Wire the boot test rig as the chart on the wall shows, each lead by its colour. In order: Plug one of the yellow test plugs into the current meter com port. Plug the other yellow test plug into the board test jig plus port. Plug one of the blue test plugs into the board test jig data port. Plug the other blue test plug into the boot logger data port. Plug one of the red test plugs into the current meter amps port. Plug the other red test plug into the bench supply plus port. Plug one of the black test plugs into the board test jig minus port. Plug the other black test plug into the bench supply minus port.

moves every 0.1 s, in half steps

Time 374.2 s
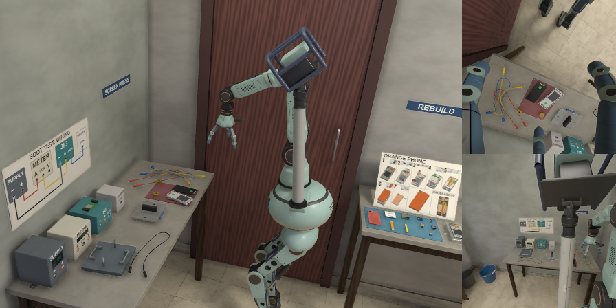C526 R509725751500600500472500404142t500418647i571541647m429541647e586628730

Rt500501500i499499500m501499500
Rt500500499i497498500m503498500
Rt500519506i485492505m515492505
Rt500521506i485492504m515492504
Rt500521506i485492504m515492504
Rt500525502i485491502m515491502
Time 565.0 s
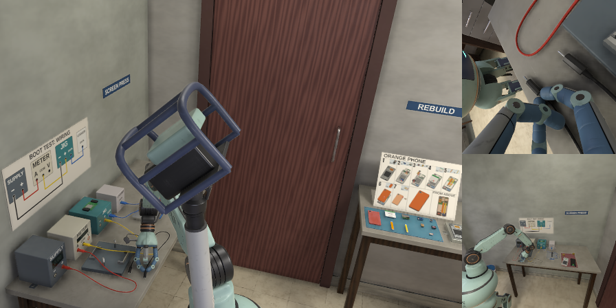C526 R438798582507577436492564576013t500525611i508505642m492505642e455682573

Rm505499497
Ri493499497m507499497
Ri493499496m509499495
Rt500500497m510498494
hold
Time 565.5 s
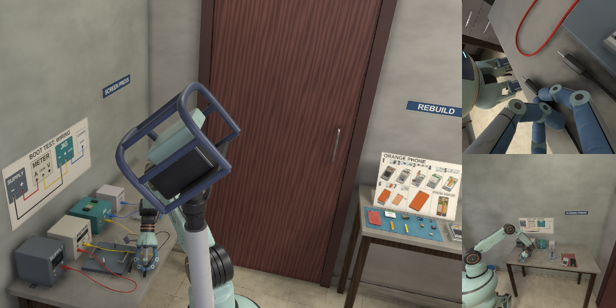C526 R438798582507577436492564576012t500525611i507504641m493504641e455682573

hold
hold
hold
R509486499504502499500
R520468501509506499500
R534450503507510500500
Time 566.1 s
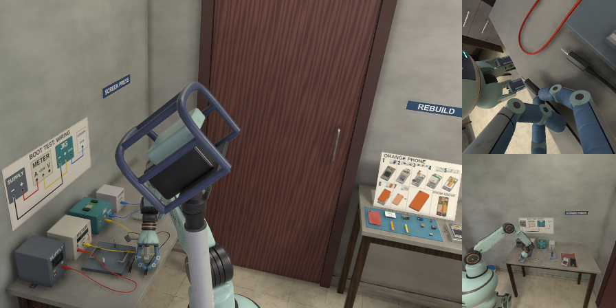C526 R439795582506579439493562579012t500525608i507504641m493504641e457677572

R546438510506514501500
R554422522504524499500
R553410534504532499500
R536400548503540501500
R517390561502548499500
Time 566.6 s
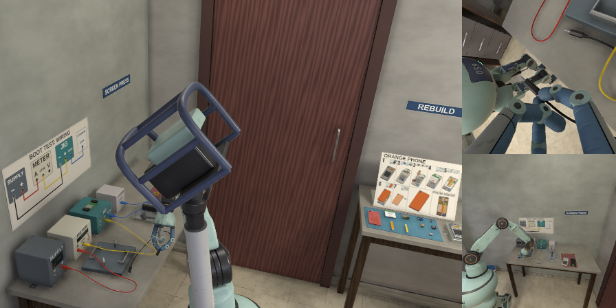C526 R451773590490582443514557581012t500525608i507504641m493504641e472659566

R501384569499556498500
R492380576499562498500
R488378581498566501500
R485378581498570504500
R483376582495574506500
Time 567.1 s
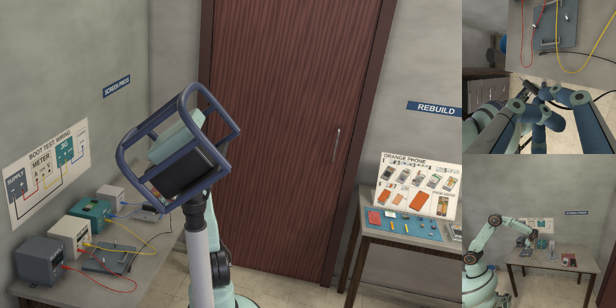C526 R449740611460582459557558558012t500525608i507504641m493504641e483649560

R482376583494576509500
R481376588495576513500
R478372595494574516500
R473372596495572518500
R474376593499570520500
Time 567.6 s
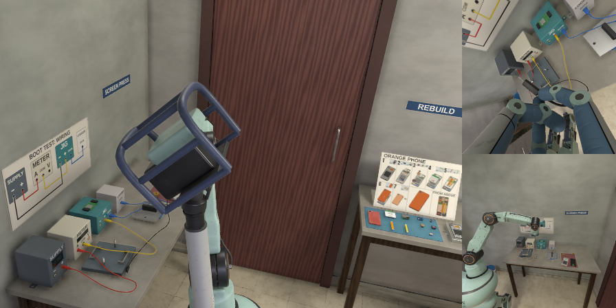C526 R442705637433574493574567506012t500525608i507504641m493504641e489645555

R474380586502566521500
R476390575505558521500
R481400561508550519500
R487408545507544517500
R494416523507536514500
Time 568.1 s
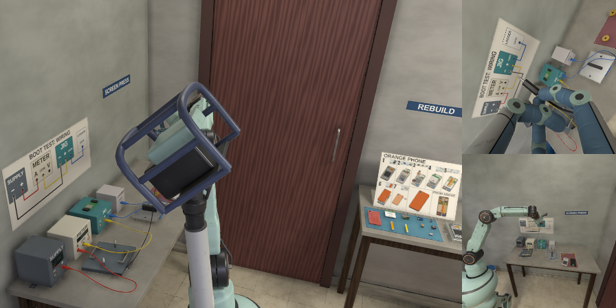C526 R437675657428561532555579474012t500525608i507504641m493504641e489641550

R498418511509528513500
R501426504507520510500
R501432502505514507500
R500436500502510503500
R501442497501506502500
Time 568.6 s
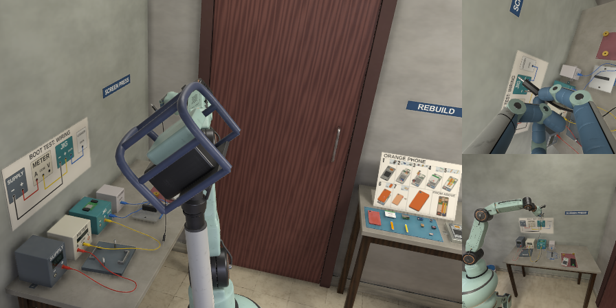C526 R437654658431554548544584469012t500525608i507504641m493504641e489638543

R499446496
R498448494
R497456492500498500500
R498464487500496500500
R493470466500494500500
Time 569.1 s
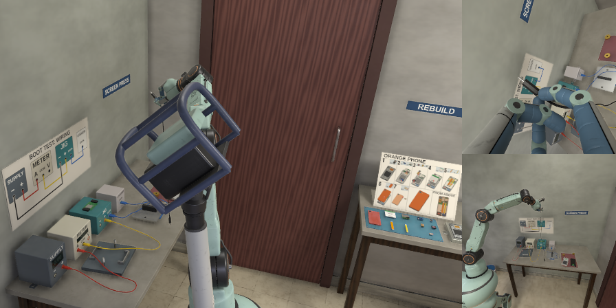C526 R437641656431554548544584469012t500525608i507504641m493504641e489639545

R488474443500494500500
R482478420500492500500
R479484410499490498500
R478492401499490498500
R476498395499488498500
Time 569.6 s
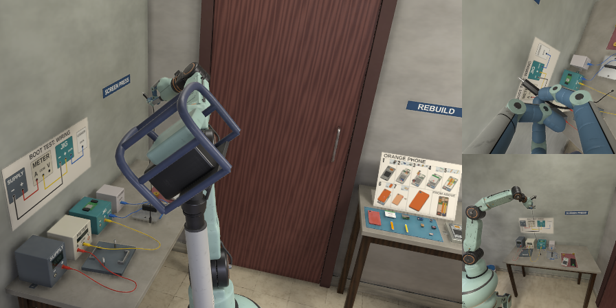C526 R432636635427554543546584472012t500525608i507504641m493504641e489631526

R478498389498486497500
R479498391498482497500
R477500392498480497500
R476500395498480497500
R479500398497478495500
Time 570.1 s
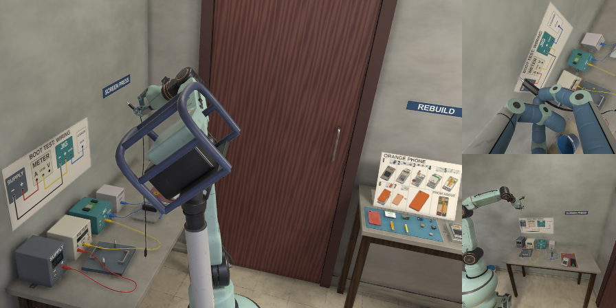C526 R426636604423556530552583479012t500525608i507504641m493504641e490628504

R482500406498474494500
R483500419498472494500
R487498431498470494500
R490498444498466494500
R495500457498466494500
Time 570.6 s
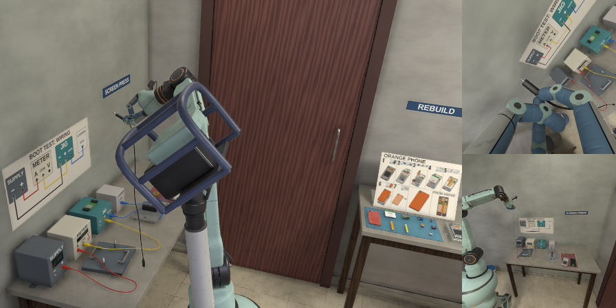C526 R422636582421560509560580494012t500525608i507504641m493504641e492628497

R497500478498478497500
R499500496499492498500
hold
R500500500
hold
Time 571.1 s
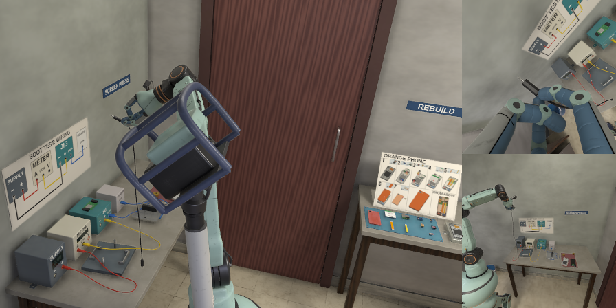C526 R421636578421562501562579499012t500525608i507504641m493504641e491628499

hold
hold
hold
hold
hold
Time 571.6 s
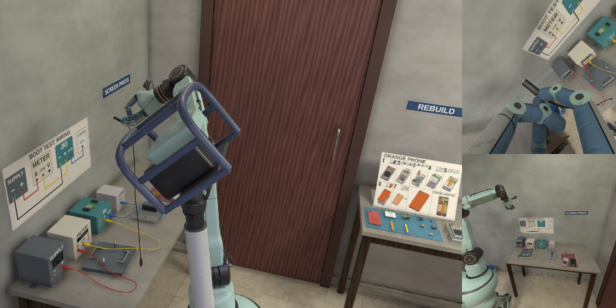C526 R421636578421562501562579499012t500525608i507504641m493504641e491628499

hold
hold
hold
hold
hold
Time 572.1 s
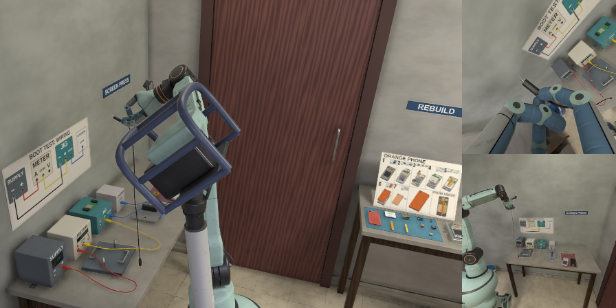C526 R421636579421562501562579499012t500525608i507504641m493504641e491628499

hold
hold
hold
hold
hold
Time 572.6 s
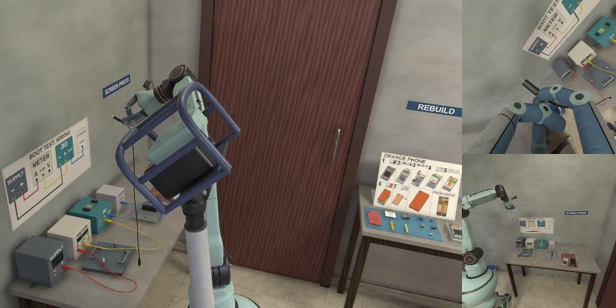C526 R421636579421562501562579499012t500525608i507504641m493504641e491628499

hold
hold
hold
hold
hold
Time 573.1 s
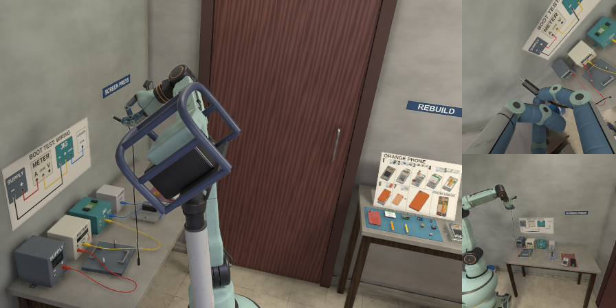C526 R421636579421562501562579499012t500525608i507504641m493504641e491628499

hold
hold
hold
hold
hold
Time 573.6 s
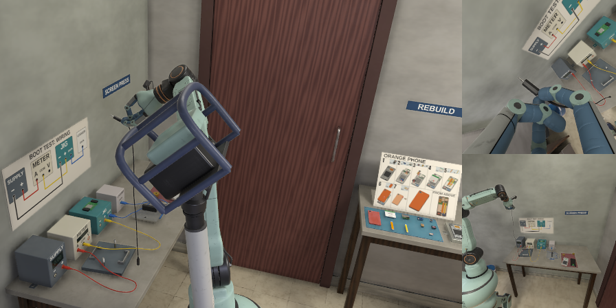C526 R421636579421562501562579499012t500525608i507504641m493504641e491628499

hold
R498514501
R497534502499500498500
R497560502499500496500
R500584507500500493500
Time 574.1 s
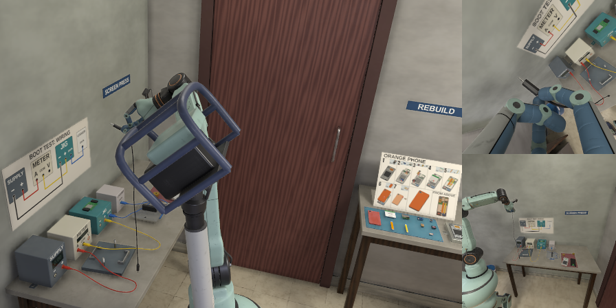C526 R421646579422563501563578499012t500525608i507504641m493504641e492628498

R506596527501500487500
R512598553501502480500
R515596572499502474500
R518586580499500474500
R520582583500500476500
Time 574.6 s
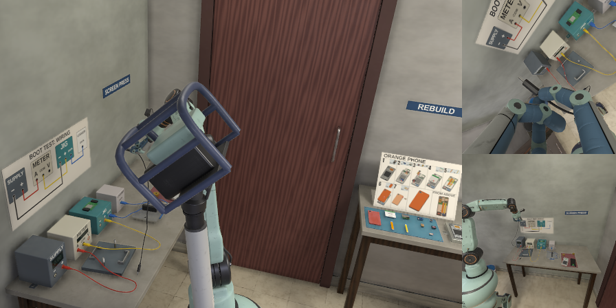C526 R425672596437577500577563499012t500525608i507504641m493504641e489628510

R522584585500502478500
R522582585501502480500
R523582586502500482500
R520582586500500483500
R516582584500502486500
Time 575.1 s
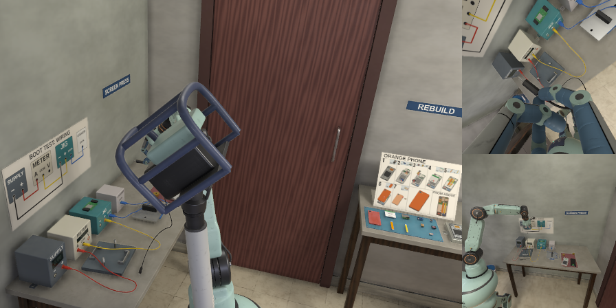C526 R431695619451587500587549498012t500525608i507504641m493504641e484634533

R509586581501502487500
R504588580500502490500
R492592576501500494500
R482596573502500496500
R472598562
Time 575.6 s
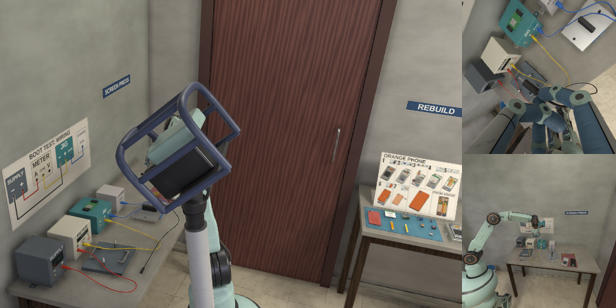C526 R430721641458591500591542498012t500525608i507504641m493504641e479648556

R463600552502502499500
R456604538501504502500
R450606519502506503500
R446604498502508503500
R440604483502508503500
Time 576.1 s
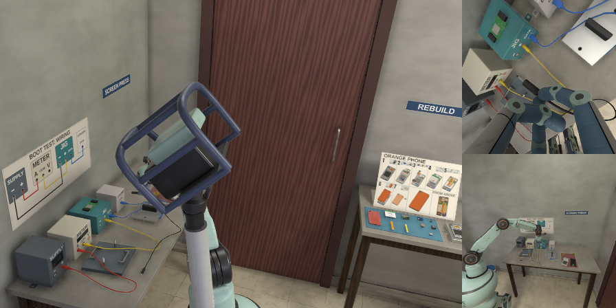C526 R416750646457590502590543495012t500525608i507504641m493504641e471662568

R440602476502510503500
R439600471502510503500
R440600469501510504500
R441598470501512504500
R443592481501510504500
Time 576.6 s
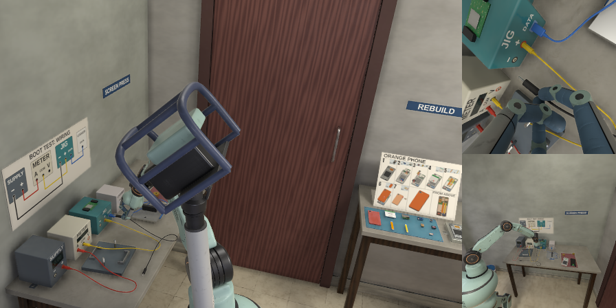C526 R400778639454589507588546486012t500525608i507504641m493504641e460671570

R449584489501508502500
R464560498
R479534502
R491516501
hold
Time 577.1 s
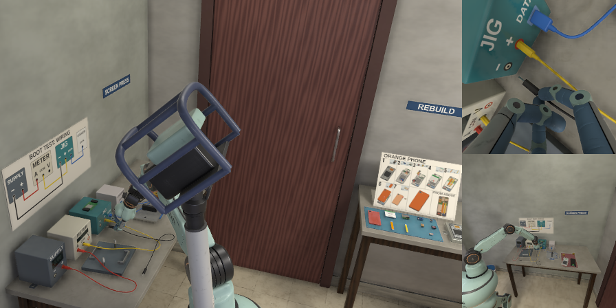C526 R393790638454589508587546484012t500525608i507504641m493504641e454681573

hold
hold
R491500504
R482500505
R479502505
R479500505
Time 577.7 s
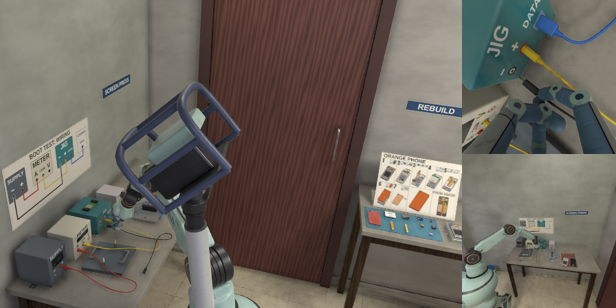C526 R390790639454589508587547484012t500525608i507504641m493504641e453684573

R487502502
hold
hold
R501498502
hold
R496500501
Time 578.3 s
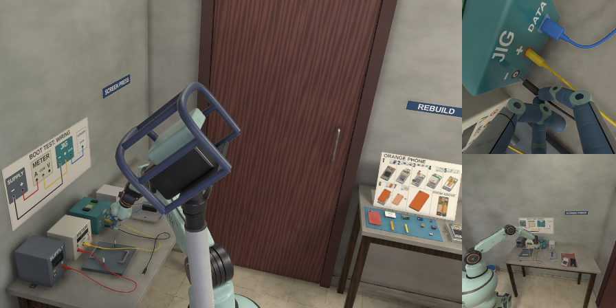C526 R388790640454589508587547484012t500525608i507504641m493504641e452685573

R493502500
R491502501
R491500504
R492500503
R493500500
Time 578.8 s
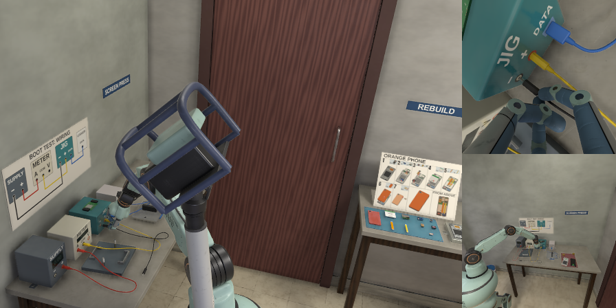C526 R386791640454589508587546484012t500525608i507504641m493504641e451686573

hold
R496500501
hold
hold
R498500501499500503500
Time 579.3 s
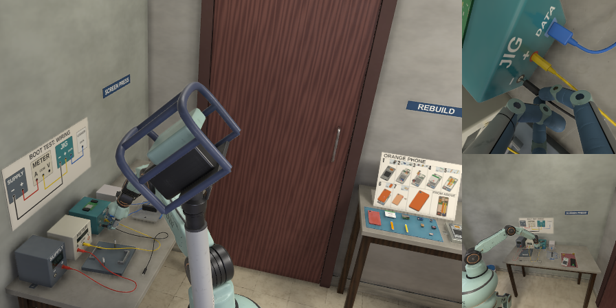C526 R385791640454589508587546484012t500525608i508504641m493504641e451687573

R496500501501500504500
R493500500502500506500
R488500501501500509500
R488500501502500511500
R488500501502500511500t500500499
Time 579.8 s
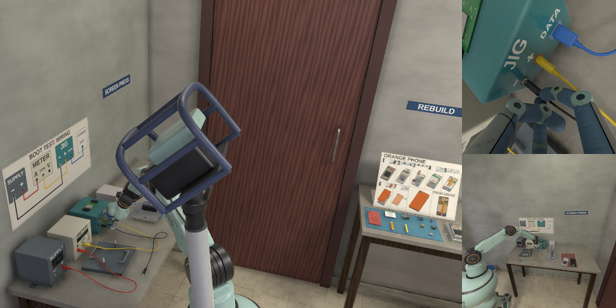C526 R383791640449585509584552485014t500525608i508506641m493506641e452687573

R487500502501500509500m509495494
R485502503501500509500t500500501i492495495
R482500502501500509500i493494495
R481502504t500500502m510493493
R481502504501500504500i492496496m510494494
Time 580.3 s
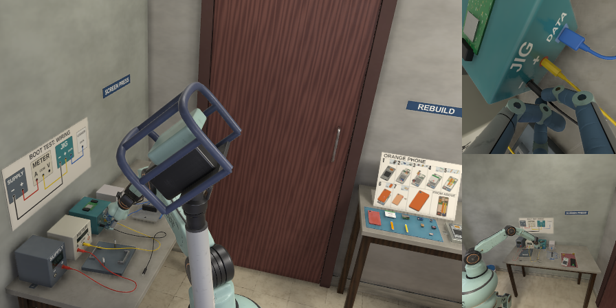C526 R382790640443582510580558485016t500525609i508508641m492508641e452687574

R476502504
R476504504
R481506504
R491506501
R496504501
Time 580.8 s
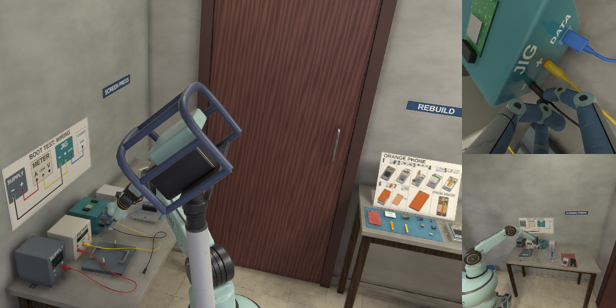C526 R381790641443581510580558485019t500526610i509510642m491510642e452688574

R498504501
R503502501
R504502499
R504502499
hold
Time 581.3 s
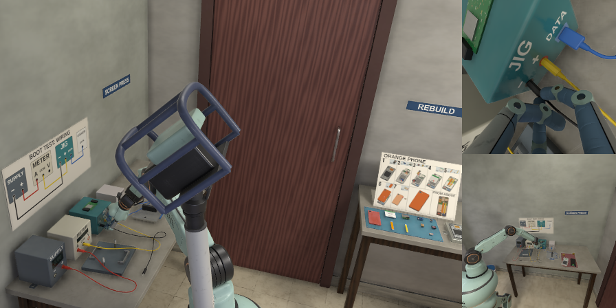C526 R382791640442581510580559485014t500525610i509506642m492505641e452687574

Rt500500497
hold
hold
hold
Ri506503499m494503499
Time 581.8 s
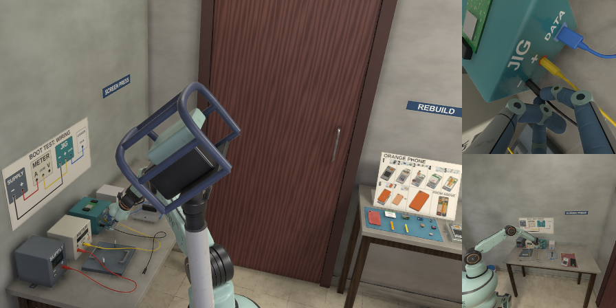C526 R382790640442581510579559485014t500526607i508505642m493505641e452687574

Rt500500501
hold
Rt500500502i508504501m492505502
Rt500500502i507504504m492504505
Ri503502503m496502503
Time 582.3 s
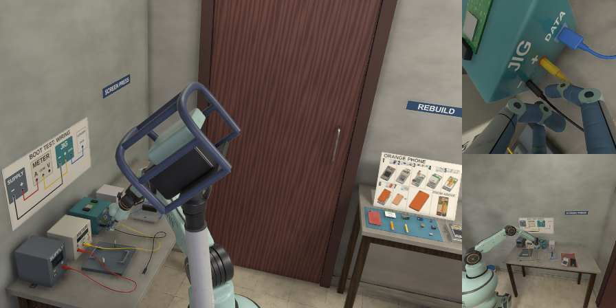C526 R382790640442581510579559485027t500525609i517510642m484510642e452687574

Rt500500499i499500503m500500503
Rt500499497i499499502m500500502
Ri500500503m500500503
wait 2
Rt500500501
R500498500
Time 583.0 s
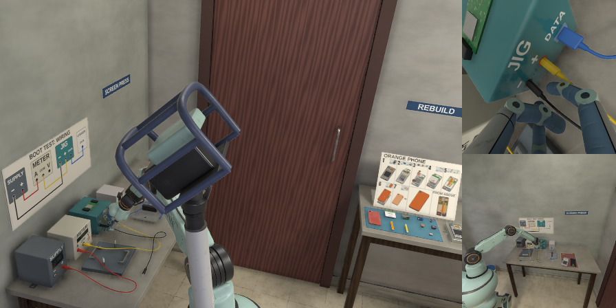C526 R382790640442581510579559485028t500525607i518510647m482510647e452687574

R509486499500498500500t500501502
R523470494500492500500t500501502
R543450485500482500500t500501503
R562438474500470500500t500500503
R575448461501452502500
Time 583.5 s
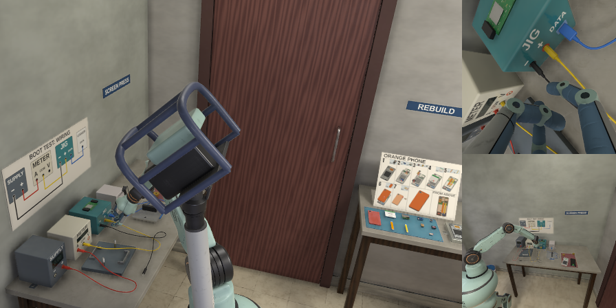C526 R393779636441580500581559500029t500526611i518510647m482510647e458677573

R581468449499438503500
R578486444498432501500
R576494441498430501500
R576498441497428502500
R577500440497426502500
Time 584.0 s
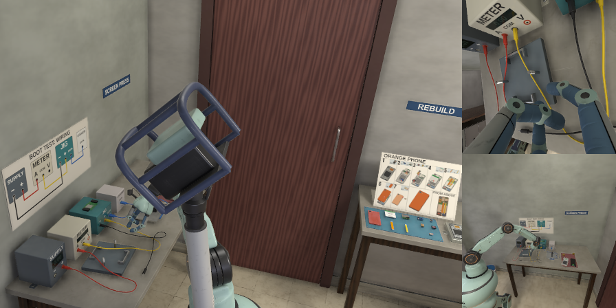C526 R415776619450579464563561548029t500525611i518510647m482510647e467674575

R577502440496428501500
R575504439496428501500
R572506439496430501500
R567514439497432499500
R551536441497442499500
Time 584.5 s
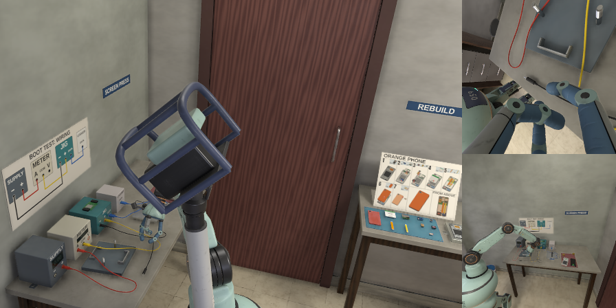C526 R435778602481578440521563575029t500525611i518510647m482510647e468674576

R530556445496456498500
R514554461499474498500
R504538478499488498500
R500520490
R498508497500498500500
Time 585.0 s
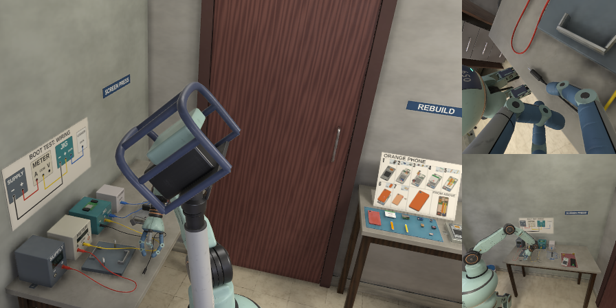C526 R438788594493577436509564576029t500525611i518510647m482510647e463679576

R500500500
hold
hold
hold
R498510487
R495520472
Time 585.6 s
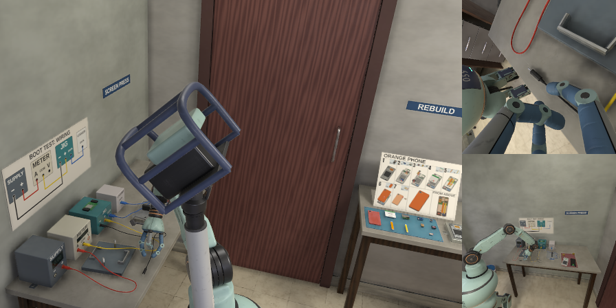C526 R438789593492577436508564576029t500525611i518510647m482510647e463678576

R494528463
R495534465
R497536478
R500532493
R500520500
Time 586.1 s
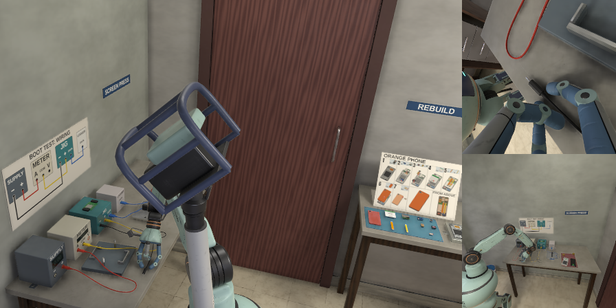C526 R437798586493577436508564576027t500525611i518509646m482509646e460681576

R500508500
Ri501506502m498506502
Ri502509502m498510502
Ri491502501m509502501
Ri487497496m513498496
Ri488497496m512497496
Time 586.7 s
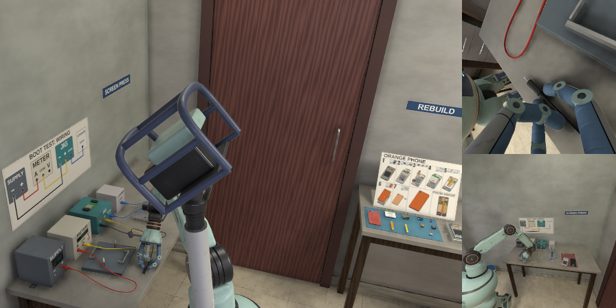C526 R437798586492577436508564576019t500525611i512507646m488507645e460681576

Ri497499498m503499498
Ri499502501m501503501
Ri497503500m502503501
hold
hold
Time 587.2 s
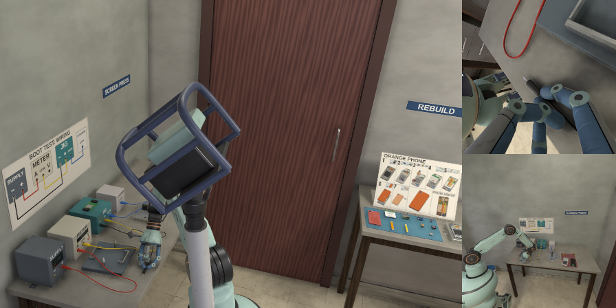C526 R437798586493577436508564576015t500525611i509506645m491506645e460681576

Rt500500497i496502499m503502500
Ri494501498m505501499
Rt500500497i493500498m507501498
Ri492499497m506501498
Ri491499497
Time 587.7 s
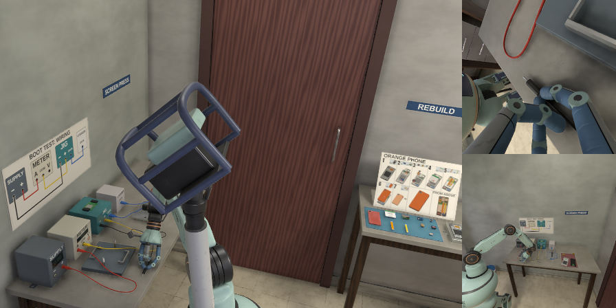C526 R437798586493577436508564576015t500525608i508506645m491506645e460681576

R500500500
R500488500500502500500t500500501
R498470497499504498500t500500502
R490442490499514498500m508500497
R481418484501526497500t500500498i493499497m508499497
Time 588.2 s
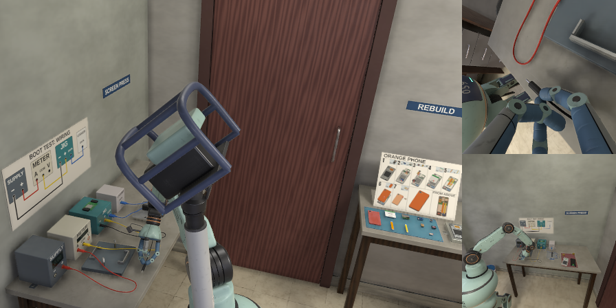C526 R435789585488577437515564575014t500525609i506506645m492507645e461676574

R470402474501536494500
R460396467498544494500
R452398462498548494500
R447402458498552494500
R439412450498556494500
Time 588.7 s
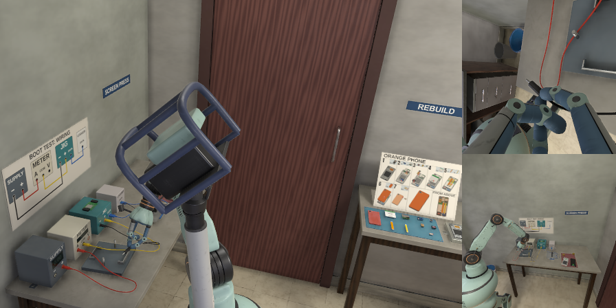C526 R422761575467579448551562561014t500525607i506506645m493507645e467652555

R429426442497558495500
R418454437497556495500
R410482433495556493500
R408516437494558495500
R410544443493560497500
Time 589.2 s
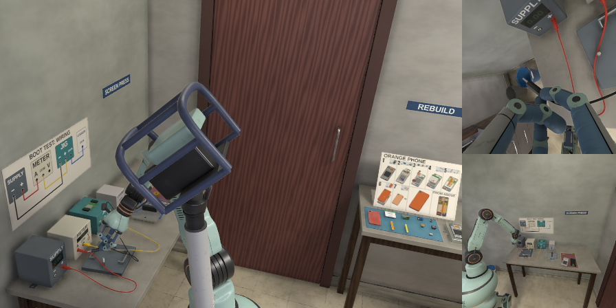C526 R398756558448580469578559522014t500525607i506506645m493507645e467640534

R424572460493558497500
R438590477493554497500
R450598488496548498500
R458598495496542498500
R460592501496534498500
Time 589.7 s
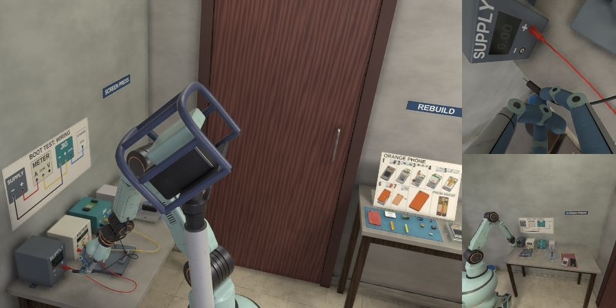C526 R383780554441580490580557481014t500525607i506506645m493507645e451650535

R457580505499528498500
R463560506500518500500
R473536504500508500500
R487516502
R497506502
